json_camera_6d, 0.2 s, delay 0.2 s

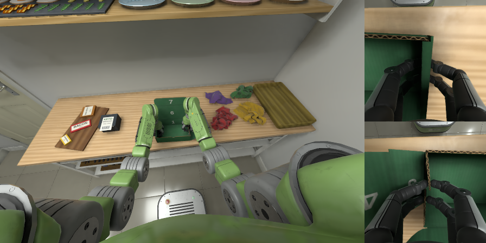R 50 47 872, -1 55 83, -99 10 -7, 2, tips 18 -1 143, 18 17 144, -18 8 142, -18 -11 142. L -179 85 885, 0 57 82, -100 7 -5, 2, tips 18 9 144, 18 -10 143, -18 -11 144, -18 8 144. Base. Camera 1659, 0 -56 -83
{"right": {"position": [0.050, 0.047, 0.872], "rotation": [0.118, 0.827, -0.550, -0.993, 0.095, -0.070], "gripper": 0.002, "thumb": [0.018, -0.001, 0.143], "index": [0.018, 0.017, 0.144], "middle": [-0.018, 0.008, 0.142], "ring": [-0.018, -0.011, 0.142]}, "left": {"position": [-0.179, 0.085, 0.885], "rotation": [0.083, 0.822, -0.564, -0.997, 0.069, -0.047], "gripper": 0.002, "thumb": [0.018, 0.009, 0.144], "index": [0.018, -0.010, 0.143], "middle": [-0.018, -0.011, 0.144], "ring": [-0.018, 0.008, 0.144]}, "base": [0.000, 0.000, 0.000]}

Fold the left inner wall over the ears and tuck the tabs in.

{"right": {"position": [0.109, 0.019, 0.823], "rotation": [0.066, 0.885, -0.461, -0.990, -0.001, -0.143], "gripper": 0.050, "thumb": [0.018, -0.030, 0.147], "index": [0.018, 0.039, 0.146], "middle": [-0.018, 0.033, 0.146], "ring": [-0.018, -0.035, 0.146]}, "left": {"position": [-0.179, 0.085, 0.884], "rotation": [0.083, 0.823, -0.563, -0.997, 0.069, -0.047], "gripper": 0.000, "thumb": [0.018, -0.017, 0.127], "index": [0.018, 0.027, 0.118], "middle": [-0.018, 0.026, 0.118], "ring": [-0.018, -0.028, 0.118]}, "base": [0.000, 0.000, 0.000]}
